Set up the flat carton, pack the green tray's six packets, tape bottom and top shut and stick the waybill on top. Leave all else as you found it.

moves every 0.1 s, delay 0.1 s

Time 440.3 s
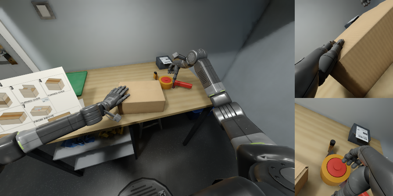C546 R542606406474597501489496599078t515492624i521584625m504586625r488585621l473585609e583591314 L463625357515590541471544415031t556396574i527356596m504345600r482354596l460377585e388581266 E483543

R534508523498521505500i500495500m500495500r500495500l500496500 Lm500502502
R532510522499521505500i500495500m500495500r500495500l500496500 Li500502502m500502503
R525514517499521505500i500496500m500495500l500497500 Lt501501501r500503504
R516519510500521505500t500502501i500499500m500498500 Li500502502
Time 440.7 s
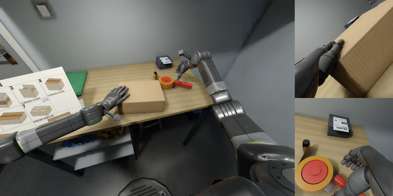C546 R556611416467594507521500598072t515492624i521578625m504579625r488578621l472580609e582589315 L463625357515590541471544415030t556396575i527356596m504345601r482355597l460377585e388581265 E483543

R507518504501516504500t501515502i500495499m500498499 Li500503503m501501501
R502511500501509502500t500504500i500499500m500498500
Rt500506499
R499499499t500506499 Lm500502502r500503503
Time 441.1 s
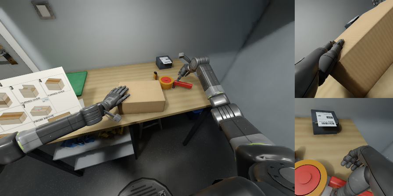C546 R558616417465593513536500593062t515499625i521576625m504577625r488577621l472579609e581592313 L463625357515590542471544415030t556396574i527356596m505345601r482355597l460377585e388581265 E483543

Rt500510499 Lm500503503
Rt500512500
Rt500512500 Lm500503503r500504504
Rt501516499i500492499m500495499 Li499503503
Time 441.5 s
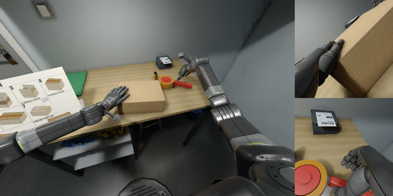C546 R558615417465593513536500593051t515510624i521576625m504577625r488577621l472579609e581592313 L463625357515590542471544415030t556396574i527356596m504346601r482355597l460377585e388581265 E483543

R499498499t500502500i501500500m500499500
Rt500504500i500499500m500499500 Li499503504m500503504
Rt499497500i500504500m500502500
Ri500502500 Lt500501501
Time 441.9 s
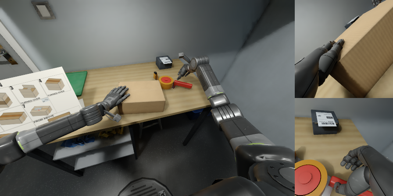C546 R558615417465593513535500593041t515518624i521574625m504575625r488577621l472579609e581592313 L463625357515590542471544415030t556396574i527357597m504346601r482355597l460377585e388581265 E483543

hold
R500501499 Li500503503
R500510496 L499509498
R499521493 L499510498t499501501
